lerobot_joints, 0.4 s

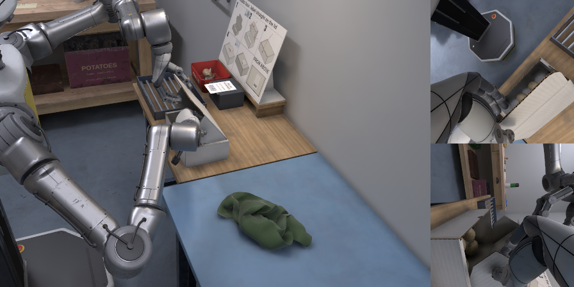R joints 35 56 -30 130 73 -41 -54, 612 -117 140, 72 35 -60, -27 94 22, 0, tips 16 34 134, 24 49 134, 7 50 134, -11 52 132. L joints 96 40 -64 116 97 -85 -93, 579 -39 242, 69 -26 -67, 70 0 72, 36, tips 14 -25 134, 25 -77 136, 6 -77 135, -11 -77 132. Torso joints 610. Base. Camera 211 -1155 924, 32 73 -60, 93 -37 4
{"right_j1.pos": 34.9, "right_j2.pos": 56.4, "right_j3.pos": -30.0, "right_j4.pos": 129.6, "right_j5.pos": 73.5, "right_j6.pos": -41.2, "right_j7.pos": -54.4, "right_grip.pos": 0, "right_thumb_x.pos": 15.8, "right_thumb_y.pos": 33.7, "right_thumb_z.pos": 133.5, "right_index_x.pos": 24.4, "right_index_y.pos": 48.7, "right_index_z.pos": 133.8, "right_middle_x.pos": 6.8, "right_middle_y.pos": 49.8, "right_middle_z.pos": 134.0, "right_ring_x.pos": -11.0, "right_ring_y.pos": 52.1, "right_ring_z.pos": 131.6, "left_j1.pos": 96.1, "left_j2.pos": 40.4, "left_j3.pos": -63.6, "left_j4.pos": 115.6, "left_j5.pos": 97.2, "left_j6.pos": -84.7, "left_j7.pos": -93.3, "left_grip.pos": 34, "left_thumb_x.pos": 14.3, "left_thumb_y.pos": -24.6, "left_thumb_z.pos": 134.2, "left_index_x.pos": 25.2, "left_index_y.pos": -76.6, "left_index_z.pos": 135.7, "left_middle_x.pos": 6.2, "left_middle_y.pos": -76.5, "left_middle_z.pos": 135.3, "left_ring_x.pos": -11.0, "left_ring_y.pos": -76.9, "left_ring_z.pos": 131.5, "t1.pos": 610.3, "forward.pos": 0.0, "left.pos": 0.0, "turn_left.pos": 0.0}

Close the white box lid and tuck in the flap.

{"right_j1.pos": 34.9, "right_j2.pos": 56.4, "right_j3.pos": -30.0, "right_j4.pos": 129.5, "right_j5.pos": 73.8, "right_j6.pos": -41.1, "right_j7.pos": -54.7, "right_grip.pos": 0, "right_thumb_x.pos": 14.8, "right_thumb_y.pos": 48.2, "right_thumb_z.pos": 129.6, "right_index_x.pos": 21.3, "right_index_y.pos": 39.5, "right_index_z.pos": 129.6, "right_middle_x.pos": 6.3, "right_middle_y.pos": 47.1, "right_middle_z.pos": 132.5, "right_ring_x.pos": -11.0, "right_ring_y.pos": 52.4, "right_ring_z.pos": 131.4, "left_j1.pos": 95.9, "left_j2.pos": 40.9, "left_j3.pos": -63.5, "left_j4.pos": 115.9, "left_j5.pos": 97.3, "left_j6.pos": -84.6, "left_j7.pos": -93.4, "left_grip.pos": 35, "left_thumb_x.pos": 14.2, "left_thumb_y.pos": -24.7, "left_thumb_z.pos": 134.2, "left_index_x.pos": 24.9, "left_index_y.pos": -75.9, "left_index_z.pos": 135.6, "left_middle_x.pos": 6.2, "left_middle_y.pos": -76.4, "left_middle_z.pos": 135.6, "left_ring_x.pos": -11.0, "left_ring_y.pos": -76.9, "left_ring_z.pos": 131.5, "t1.pos": 610.2, "forward.pos": 0.0, "left.pos": 0.0, "turn_left.pos": 0.0}
